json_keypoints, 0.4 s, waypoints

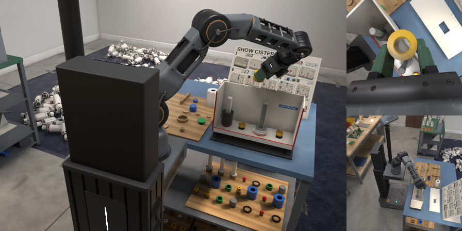R 434 -318 281, 32 54 -78, 86 -51 -1, 42. Base. Camera -730 -365 701, 83 29 -48, 35 -94 3
{"arm": {"points": [395.8, -383.0, 374.6, 407.0, -302.4, 281.1, 460.4, -334.3, 280.8]}, "base": [0.0, 0.0, 0.000]}

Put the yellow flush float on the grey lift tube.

{"arm": {"points": [330.5, -408.0, 361.4, 364.5, -336.3, 267.6, 401.4, -373.4, 267.3]}}
